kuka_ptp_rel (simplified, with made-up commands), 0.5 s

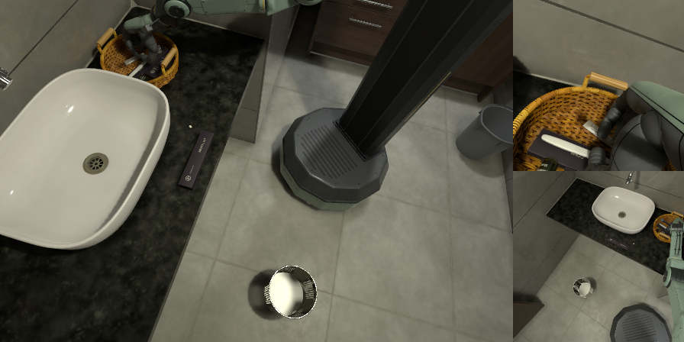R joints 30 43 40 -15 -42 46, 763 -397 795, 26 9 -96, 45 -89 4, 6, tips 22 38 129, 24 74 130, 8 52 89, -14 48 79. Torso joints 648. Camera 841 397 1485, -27 -34 -90, -87 49 8

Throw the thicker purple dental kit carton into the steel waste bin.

PTP_REL {A1 2.71, A2 -5.38, A3 15.17, A4 11.83, A5 -4.18, A6 -5.49}
